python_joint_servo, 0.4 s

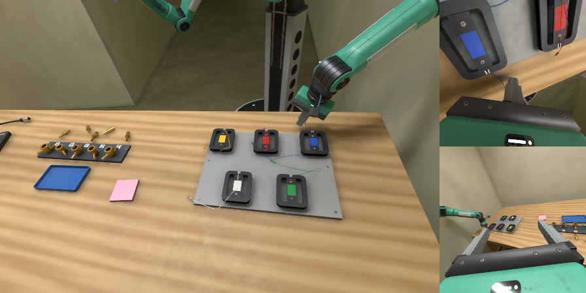R joints 25 29 7 114 -85 77 -26, 575 -231 405, 40 90 -16, 90 -42 -15, 110. L joints 42 80 -73 103 -87 55 -155, 446 459 40, 3 -29 -96, 16 -94 29, 0. Torso joints 716. Camera 1004 724 586, -40 -55 -74, -71 70 -13
right.servo_j([0.440, 0.504, 0.127, 1.989, -1.486, 1.344, -0.456])
right.gripper.move(0.110)
left.servo_j([0.735, 1.397, -1.268, 1.794, -1.526, 0.964, -2.699])
left.gripper.move(0.000)
torso.move(0.716)

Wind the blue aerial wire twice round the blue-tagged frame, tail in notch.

right.servo_j([0.439, 0.504, 0.128, 1.990, -1.486, 1.344, -0.455])
left.servo_j([0.729, 1.351, -1.291, 1.793, -1.683, 0.980, -2.628])
left.gripper.move(0.015)
